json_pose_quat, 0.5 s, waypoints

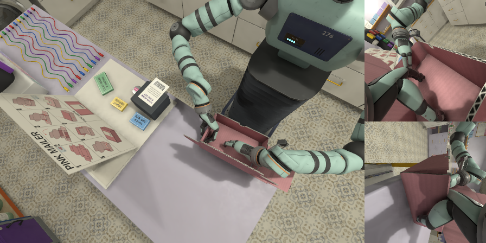R 542 -106 876, 68 6 -73, -5 100 4, 4, tips 12 29 104, 16 44 103, 3 46 103. L 504 25 863, 1 -2 -100, -10 100 -2, 81, tips 15 7 102, 18 -89 104, 5 -90 105. Base. Camera 699 -23 1591, -21 -26 -94, -61 79 -9
{"right": {"position": [0.542, -0.106, 0.876], "rotation": [0.367, -0.018, 0.930, 0.027], "gripper": 0.004, "thumb": [0.012, 0.029, 0.104], "index": [0.016, 0.044, 0.103], "middle": [0.003, 0.046, 0.103]}, "left": {"position": [0.504, 0.025, 0.863], "rotation": [0.004, -0.049, 0.999, -0.011], "gripper": 0.081, "thumb": [0.015, 0.007, 0.102], "index": [0.018, -0.089, 0.104], "middle": [0.005, -0.090, 0.105]}, "base": [0.000, 0.000, 0.000]}

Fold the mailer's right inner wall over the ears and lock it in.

{"right": {"position": [0.543, -0.107, 0.866], "rotation": [0.381, -0.050, 0.923, -0.013], "gripper": 0.000, "thumb": [0.017, 0.063, 0.084], "index": [0.017, 0.029, 0.094], "middle": [0.004, 0.038, 0.099]}, "left": {"position": [0.505, 0.026, 0.855], "rotation": [0.001, -0.048, 0.999, -0.003], "gripper": 0.069, "thumb": [0.011, 0.006, 0.102], "middle": [0.003, -0.083, 0.107]}}
